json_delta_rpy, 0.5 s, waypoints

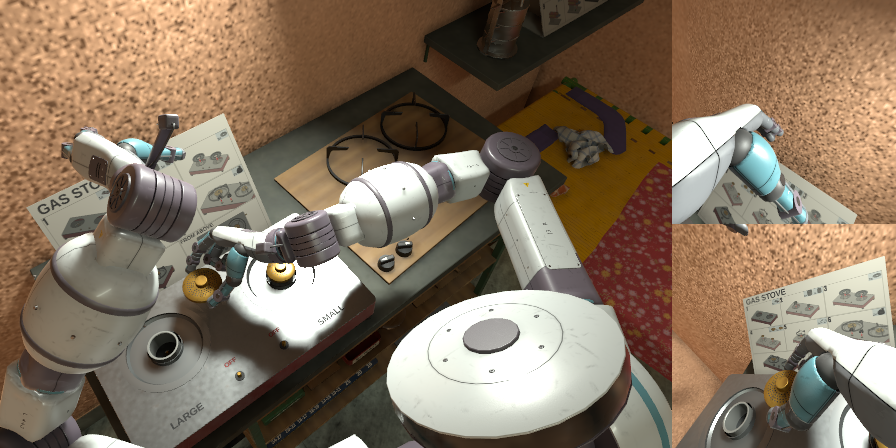R 612 253 146, -14 74 -66, 98 18 0, 46, tips 23 12 153, 22 102 154, 8 56 79. L 737 280 412, 70 -38 -61, -55 -83 -11, 119, tips 21 13 152, 30 -130 154, 6 -130 154. Camera 64 254 1013, 52 -27 -81, -44 -90 2

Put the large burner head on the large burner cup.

{"right": {"position": {"x": -56.6, "y": 101.3, "z": -11.4}, "rotation": {"roll": 0.1, "pitch": -0.1, "yaw": 0.0}, "grip": 0.26, "thumb": {"thumb_x": 1.4, "thumb_y": 13.8, "thumb_z": -1.0}, "index": {"index_x": 1.4, "index_y": -13.6, "index_z": -0.8}, "middle": {"middle_x": 0.0, "middle_y": 0.0, "middle_z": -0.1}}, "left": {"position": {"x": 0.1, "y": 0.3, "z": 0.0}, "rotation": {"roll": -0.1, "pitch": 0.0, "yaw": 0.0}}}
